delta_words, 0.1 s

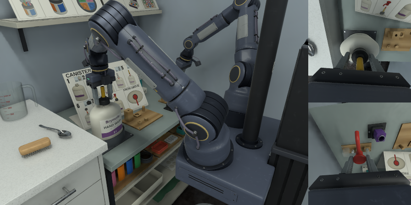R 137 435 1244, -24 95 21, -65 0 -76, 36. L -221 388 851, 0 100 0, 68 0 73, 58. Base. Camera 599, -1 43 90, 100 2 0

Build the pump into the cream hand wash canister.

R left 19 up 14 near 21 close 36 L up 28 tipaway 0 B500500500
